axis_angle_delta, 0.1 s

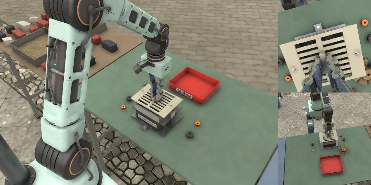R 466 51 134, 0 0 -100, 0 100 0, 11. Base. Camera -88 -404 812, 52 52 -68, 67 -74 -6

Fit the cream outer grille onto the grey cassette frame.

position: 0.0 0.0 -0.5; gripper: 0.0
base: 0.0 0.0 0.0
